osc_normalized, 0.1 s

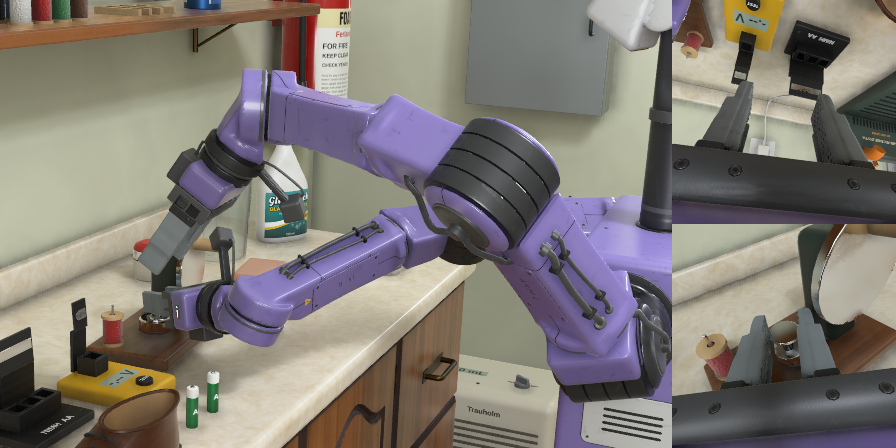R 693 78 71, 89 -41 -19, -42 -91 0, 27. L 560 291 211, 55 7 -83, -13 99 0, 55. Camera -72 1346 561, 36 -90 -25, -92 -38 4

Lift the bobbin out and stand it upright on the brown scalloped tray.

[-0.073, -0.024, 0.015, 0.000, 0.000, 0.000, 0.51, 0.000, 0.000, 0.000, 0.000, 0.000, 0.000, -0.17]
